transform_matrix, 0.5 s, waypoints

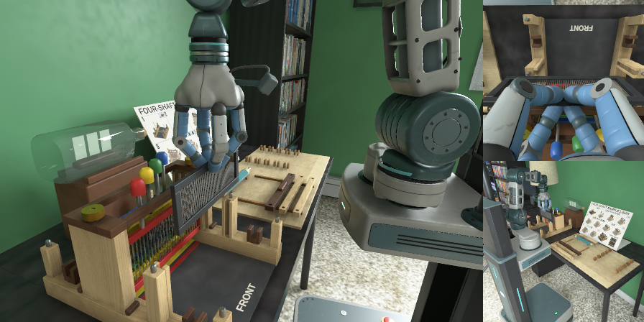R 426 254 228, 0 -1 -100, 81 59 -1, 9, tips 0 -13 155, 13 0 155, 0 14 156, -14 0 156. Base. Camera 268 679 388, 23 -92 -33, -97 -25 2
matrix: -0.586 0.810 0.001 0.426 0.810 0.586 -0.011 0.254 -0.009 -0.006 -1.000 0.228; gripper: 0.009; thumb: 0.000 -0.013 0.155; index: 0.013 0.000 0.155; middle: 0.000 0.014 0.156; ring: -0.014 0.000 0.156
base: 0.000 0.000 0.000

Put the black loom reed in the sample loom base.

matrix: -0.588 0.809 0.004 0.431 0.809 0.588 -0.003 0.302 -0.004 0.001 -1.000 0.215; gripper: 0.000; thumb: 0.000 0.014 0.136; index: -0.028 0.000 0.117; middle: -0.001 -0.029 0.116; ring: 0.029 -0.001 0.117
